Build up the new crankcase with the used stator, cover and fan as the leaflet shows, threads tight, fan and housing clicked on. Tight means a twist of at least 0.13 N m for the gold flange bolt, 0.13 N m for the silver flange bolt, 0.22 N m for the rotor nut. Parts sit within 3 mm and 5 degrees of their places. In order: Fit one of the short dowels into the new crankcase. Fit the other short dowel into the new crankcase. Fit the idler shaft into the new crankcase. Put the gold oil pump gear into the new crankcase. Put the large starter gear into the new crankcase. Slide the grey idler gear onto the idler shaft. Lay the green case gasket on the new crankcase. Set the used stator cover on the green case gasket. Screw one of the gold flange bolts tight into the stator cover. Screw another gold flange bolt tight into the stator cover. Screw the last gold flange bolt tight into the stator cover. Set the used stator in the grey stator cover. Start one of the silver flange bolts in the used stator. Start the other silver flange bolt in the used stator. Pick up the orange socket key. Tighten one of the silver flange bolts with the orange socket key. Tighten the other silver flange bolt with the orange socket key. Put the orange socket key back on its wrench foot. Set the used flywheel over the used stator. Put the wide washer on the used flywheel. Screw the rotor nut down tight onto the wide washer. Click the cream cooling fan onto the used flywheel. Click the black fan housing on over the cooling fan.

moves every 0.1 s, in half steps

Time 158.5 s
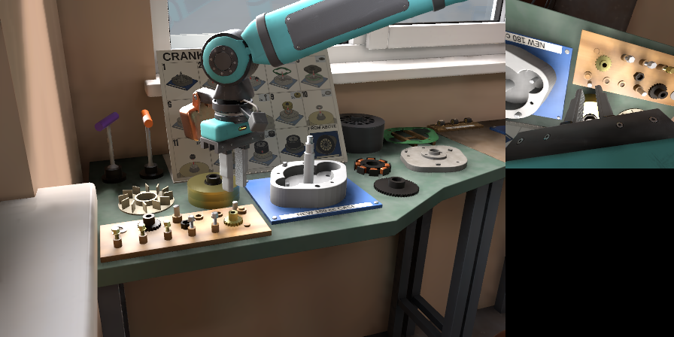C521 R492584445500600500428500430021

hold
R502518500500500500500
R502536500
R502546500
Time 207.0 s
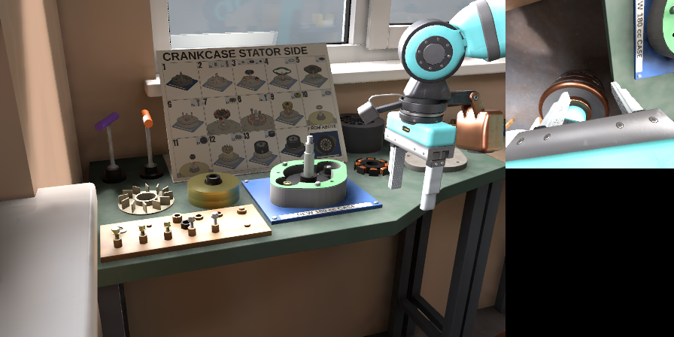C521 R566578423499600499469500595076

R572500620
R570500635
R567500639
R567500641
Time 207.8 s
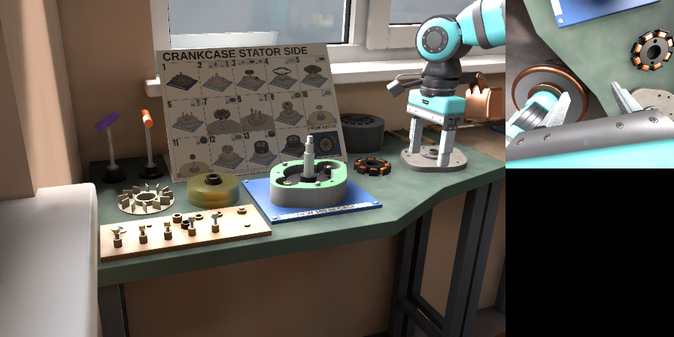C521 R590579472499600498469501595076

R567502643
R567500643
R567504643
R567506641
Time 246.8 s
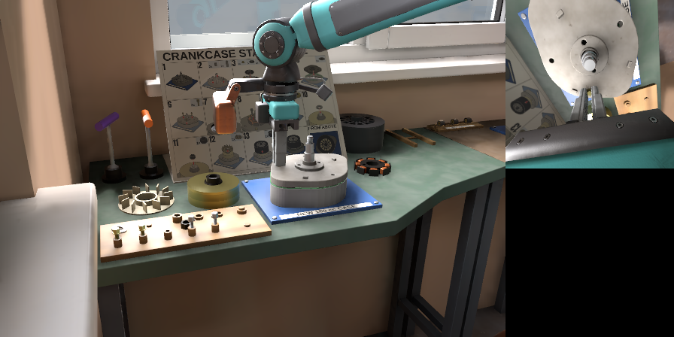C521 R513580466500600499507499400009

R500496500502632500500
R500496500502634500500
R500496500502634500500
R500496502502634500500
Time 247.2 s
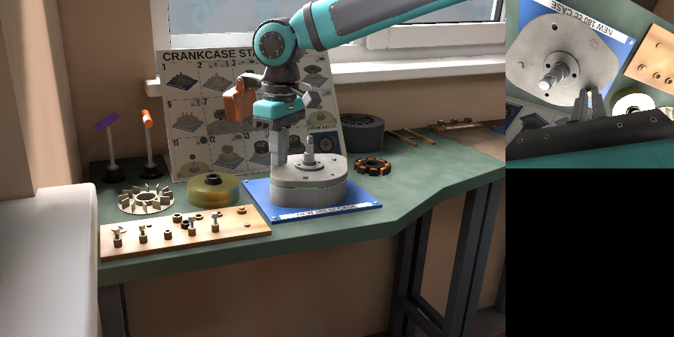C521 R513580466500600499431500428009

R500496502502634500500
R502496502502634500500
R502496502502634500500
R502496502502632500500
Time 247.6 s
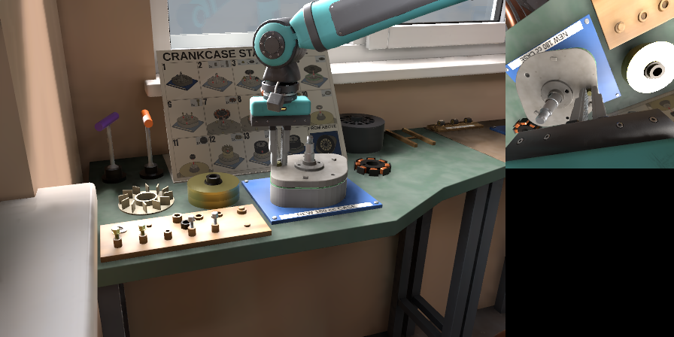C521 R513580466500600499400500503009

R502496502502632500500
R502496502502634498500
R502496502500634498500
R502496502500634498500
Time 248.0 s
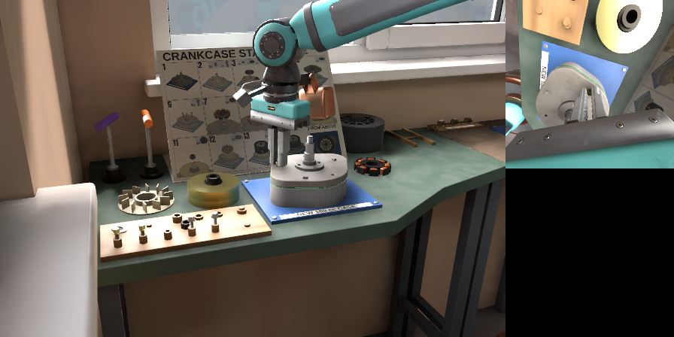C521 R513580466500600500435500576009

R502496502500632500500
R502496502500628498500
R502496502500618498500
R504496501500590498500
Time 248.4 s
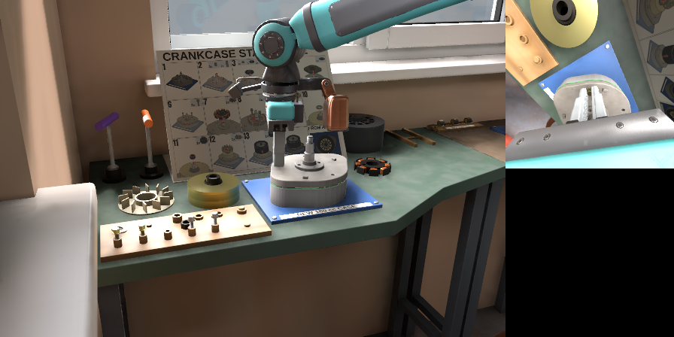C521 R513580466500600500507500600009

R504496499500550500500
hold
R504496499500504500500
hold
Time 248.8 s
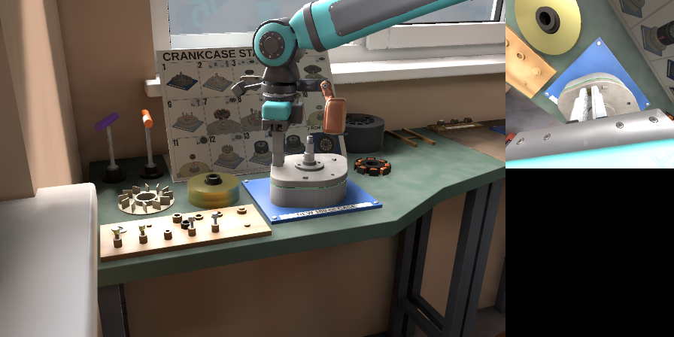C521 R513580466500600500522500598009

hold
R504496499502498500510
R504496499502498500508
R502496500
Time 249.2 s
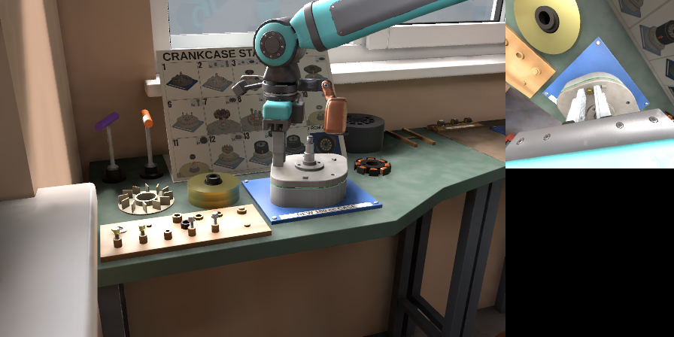C521 R513580466500600500521500598017

R500498500500500500500
R500498500500484500500
R502498500500458500500
R502496498500424500500
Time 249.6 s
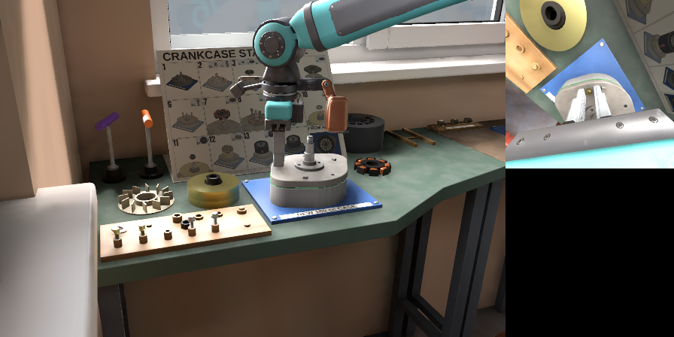C521 R513580467500600500506500600017

R502498498500396500500
R502498498500376500500
R502498498500368500500
R502496498500366500500
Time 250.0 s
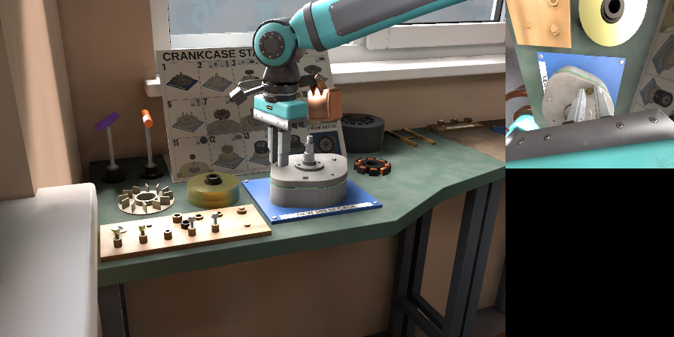C521 R513580466500600500436500577017

R502496498500366500500
R502496500500366500500
R502498500500366502500
R502498500500368502500
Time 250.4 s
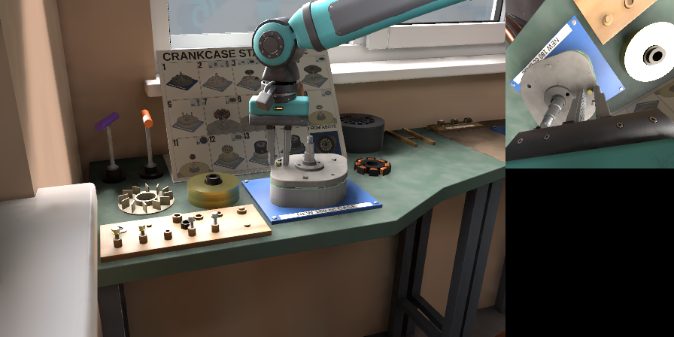C521 R513580466500600499400500504017

R502498498500368502500
R502496498502366502500
R502498498500366502500
R502496500500366500500
